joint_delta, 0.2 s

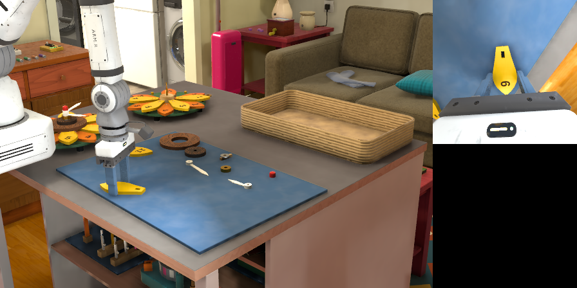R joints 65 37 139 4 4 -4, 199 -303 22, 0 0 -100, -91 -42 0, 53. Torso joints 546. Base. Camera -577 -1378 625, 67 65 -36, 69 -73 -2

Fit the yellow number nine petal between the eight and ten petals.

R500500500498500502489 B500500500
